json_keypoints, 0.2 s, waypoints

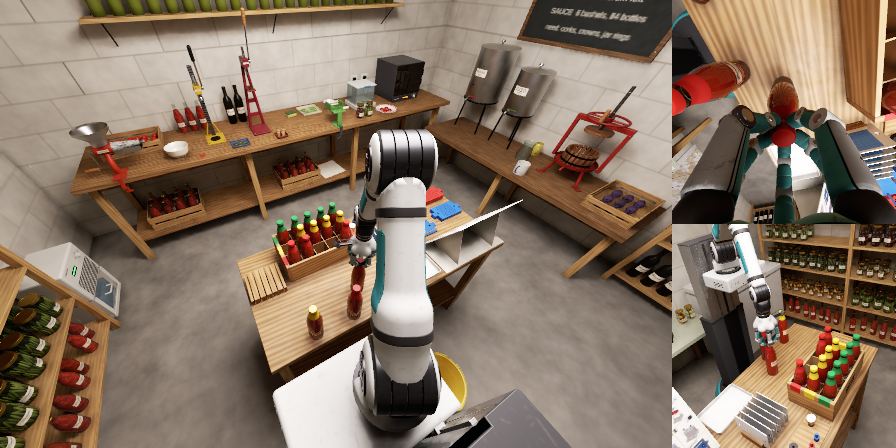R 474 -213 209, 0 0 -100, 29 -96 0, 20, tips 0 -20 146, 18 -6 146, 10 14 145, -10 14 146, -18 -6 146. Base. Camera 14 147 1010, 61 -33 -72, -47 -88 0
{"arm": {"points": [473.8, -213.3, 329.3, 467.8, -193.9, 209.3, 479.7, -232.4, 209.3], "thumb": [0.0, -20.4, 145.8], "index": [18.3, -6.2, 146.3], "middle": [10.2, 13.9, 145.2], "ring": [-9.6, 13.7, 146.1], "little": [-17.8, -5.9, 145.9]}, "base": [0.0, 0.0, 0.000]}

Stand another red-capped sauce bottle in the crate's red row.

{"arm": {"points": [484.0, -213.3, 358.0, 480.5, -201.2, 238.0, 487.9, -225.5, 238.1], "thumb": [0.0, -2.9, 135.8], "index": [-7.7, 2.4, 128.6], "middle": [-4.0, -4.8, 129.9], "ring": [5.8, -8.7, 128.2], "little": [6.9, 2.3, 129.3]}}
